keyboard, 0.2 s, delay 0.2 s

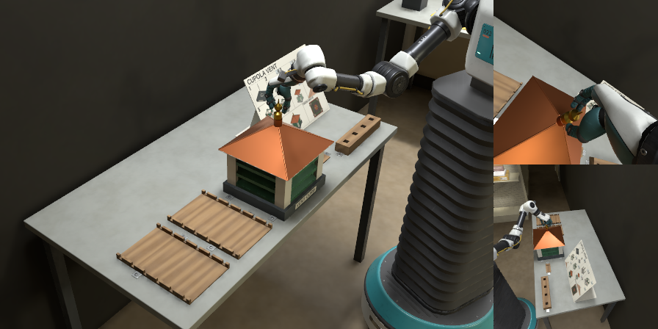R 109 899 1569, 0 100 0, -70 0 72, 32, tips 15 23 124, 23 70 125, 6 71 125, -10 40 65, -22 40 58. Base. Camera 1222, 0 58 81, 100 -1 0

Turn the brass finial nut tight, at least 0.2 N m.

> f4 q21 little 1 0 1
